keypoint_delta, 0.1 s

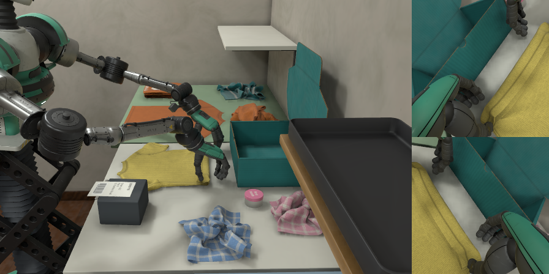R 10 591 1066, -1 100 1, 89 0 45, 40, tips 15 19 124, 21 75 125, 4 75 125, -13 75 122, -27 77 109. L 2 593 1279, 0 100 0, -92 0 40, 41, tips 15 -19 125, 21 -75 125, 4 -75 125, -13 -75 122, -27 -77 109. Base. Camera 1418, 0 40 92, 100 0 0

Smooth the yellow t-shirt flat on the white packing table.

R498495499508502505498500499t500505500i500495500m500495500r500495500l500495500 L498495502510502495500500501t500494500i500504500m500505500r500505500l500505500
